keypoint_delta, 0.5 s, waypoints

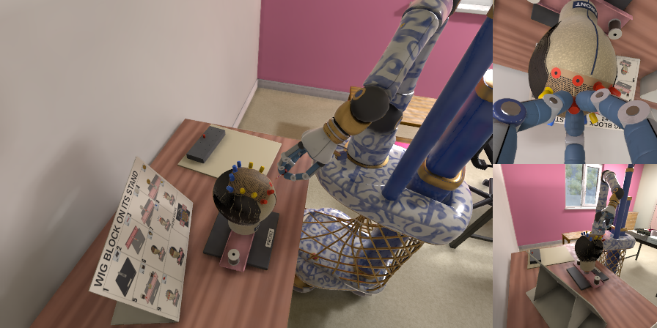R 114 508 476, -60 80 -3, -25 -22 -94, 5, tips 0 -11 146, 8 5 146, -10 5 146. Base. Camera 823, 2 71 70, 100 -2 0

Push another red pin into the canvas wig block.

R498503496498497496501499505t500513493i484489489m518491489 B500500500
